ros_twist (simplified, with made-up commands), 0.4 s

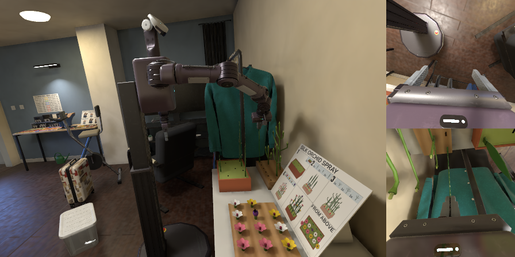R 652 7 294, 13 60 -79, -98 22 0, 1. L 47 365 209, 0 0 -100, 0 100 0, 110. Base. Camera 101 -1103 614, 11 97 -24, 99 -14 -10

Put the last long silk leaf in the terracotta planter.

right_twist: {linear: {x: -0.012, y: -0.008, z: 0.127}, angular: {x: 0.00, y: 0.00, z: 0.00}}
right_gripper: {position: 0.000}
left_twist: {linear: {x: 0.000, y: 0.000, z: 0.000}, angular: {x: 0.00, y: 0.00, z: 0.00}}
left_gripper: {position: 0.110}
cmd_vel: {linear: {x: 0.000, y: 0.000}, angular: {z: 0.000}}
